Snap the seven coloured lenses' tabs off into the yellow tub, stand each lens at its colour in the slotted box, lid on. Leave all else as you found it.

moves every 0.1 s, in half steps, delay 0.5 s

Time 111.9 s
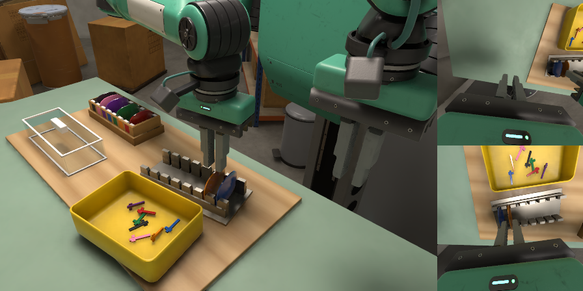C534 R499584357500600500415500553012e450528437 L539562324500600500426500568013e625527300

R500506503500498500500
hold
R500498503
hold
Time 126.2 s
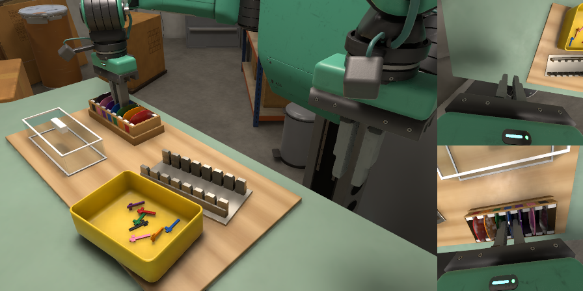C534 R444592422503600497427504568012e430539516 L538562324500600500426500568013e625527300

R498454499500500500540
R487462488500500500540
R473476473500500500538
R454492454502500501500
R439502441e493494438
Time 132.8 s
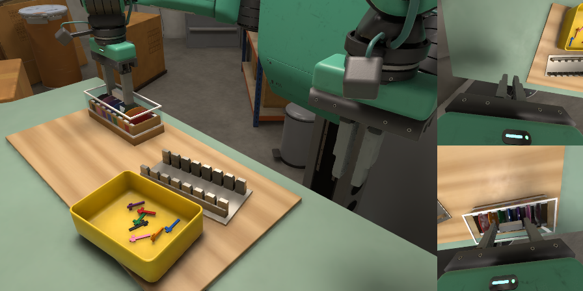C534 R444584422499600500427500569064e430535514 L538562324500600500427500568013e625527300

R508422506e505462496
R516416516e508458503
R520418524e509464509
R520438524e507476510
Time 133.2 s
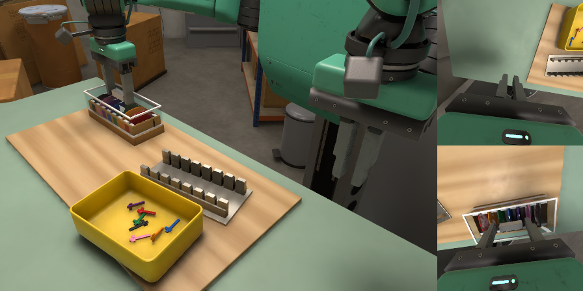C534 R443582422499600500428500569064e430534514 L538562324500600500427500568013e625527300

R517458517
R509480509
hold
hold
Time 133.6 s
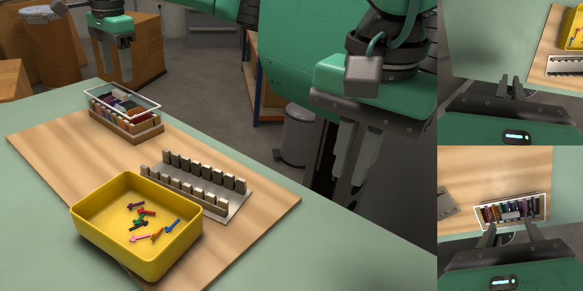C534 R445567424499600500428500569064e432526515 L538562324500600500426500568013e625527300

hold
R502498504
hold
R502498501
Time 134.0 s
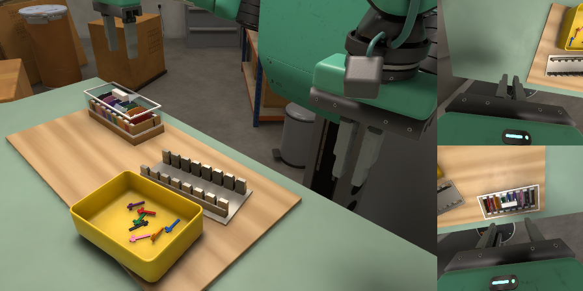C534 R448559427499600500427500569064e433524516 L538562324500600500426500568013e625527300

hold
hold
hold
hold
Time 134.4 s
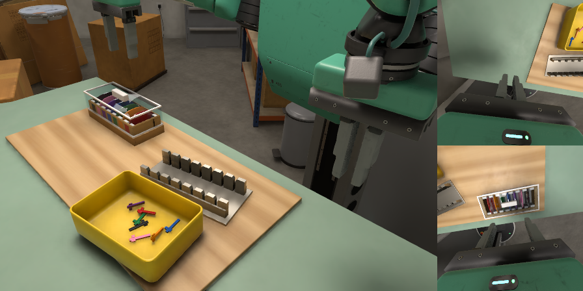C534 R448559427499600500427500569064e433524517 L538562324500600500427500568013e625527300

hold
hold
hold
hold
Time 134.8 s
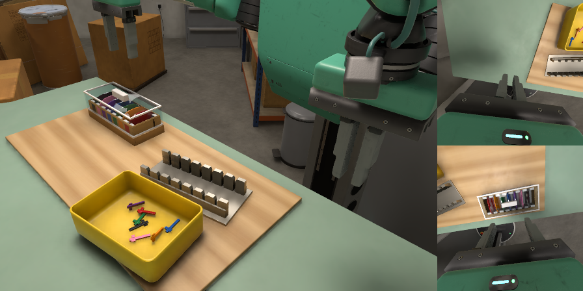C534 R448559427499600500427500569064e433524516 L538562324500600500427500568013e625527300

hold
hold
hold
hold
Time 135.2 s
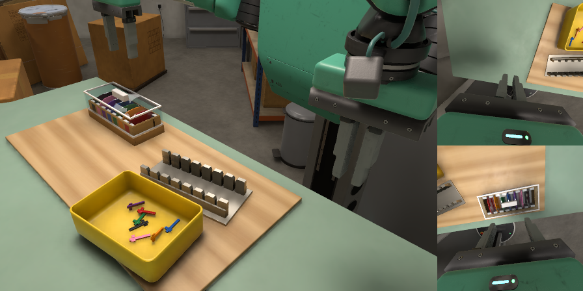C534 R448559427499600500427500569064e433524516 L538562324500600500426500568013e625527300

hold
hold
hold
hold
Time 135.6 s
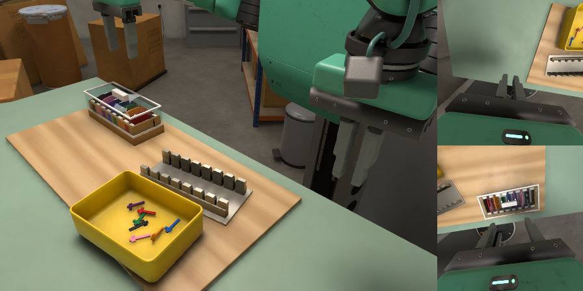C534 R448559427499600500427500569064e433524516 L538562324500600500426500568013e625527300

done
